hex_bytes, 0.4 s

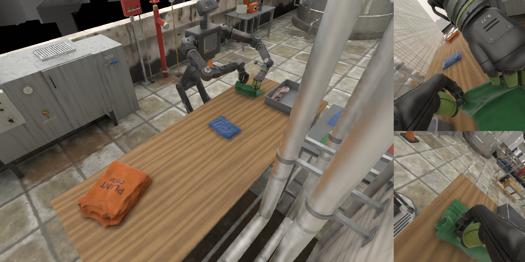R 349 1015 1689, -11 99 -11, 67 15 73, 1, tips 16 42 123, 21 59 126, 3 57 125, -13 51 121, -28 53 110. L 452 1004 1590, -12 99 -10, 66 15 73, 1, tips 18 -43 122, 21 -60 127, 5 -58 126, -13 -52 122, -27 -53 110. Base. Camera 1113, -3 68 73, 100 4 0

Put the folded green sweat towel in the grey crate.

7FA8C780F8E8811800FFF8008008008008008008008008008008008008008008007FD8D68118CF7F7809FFF800800800800800800800800800800800800800800800800800800
